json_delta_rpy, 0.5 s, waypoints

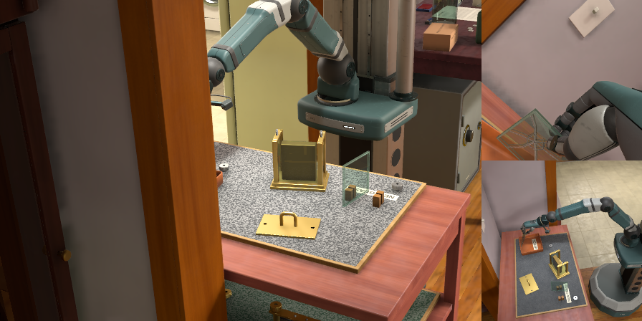R 835 1 136, 46 -6 -88, 89 6 46, 0, tips 15 38 124, 20 52 125, 5 52 125. Base. Camera 2008 1218 897, -69 -58 -43, -62 78 -5

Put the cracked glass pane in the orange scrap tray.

{"arm": {"position": {"x": 7.2, "y": -0.6, "z": -22.7}, "rotation": {"roll": 0.1, "pitch": -0.1, "yaw": 0.1}, "thumb": {"thumb_x": 1.6, "thumb_y": 14.4, "thumb_z": -5.4}, "index": {"index_x": -0.3, "index_y": -8.8, "index_z": -3.7}, "middle": {"middle_x": -0.4, "middle_y": -4.6, "middle_z": -2.2}}}
